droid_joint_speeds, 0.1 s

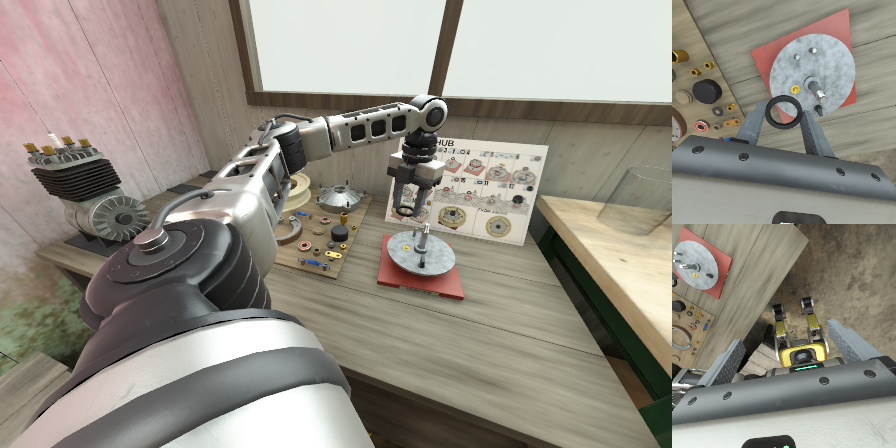R joints 163 -9 -133 53 -7 109 -135, 340 25 488, 0 0 -100, 0 -100 0, 110. L joints 97 63 -87 82 92 -100 31, 477 402 170, 0 0 -100, 20 -98 0, 47. Torso joints 358. Base. Head 60 35. Camera 85 76 449, 42 71 -57, 86 -51 0

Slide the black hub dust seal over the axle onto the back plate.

[-0.02, -0.03, 0.00, -0.11, 0.00, 0.07, 0.00, 0.00, 0.04, -0.40, -0.22, -0.19, 0.07, 0.18, 0.20, 0.67, -0.016, 0.000, 0.000, 0.00, 0.00, 0.00]
